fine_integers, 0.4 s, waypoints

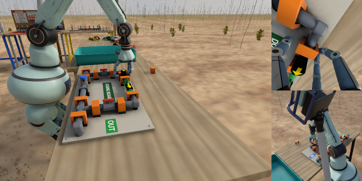R 416 -118 869, 2 1 -100, 100 1 2, 51, tips 0 -80 145, 9 6 147, -9 5 147. Base. Camera 266 -1022 1197, 20 88 -43, 98 -22 -1
41642,-11847,86854,22132,22246,371,5124,0,-8035,14511,853,556,14672,-874,550,14694,0,0,0

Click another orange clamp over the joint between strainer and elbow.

41837,-11891,87054,22127,22244,378,4854,0,-8082,14589,589,325,14600,-854,541,14713,-42,-1,0
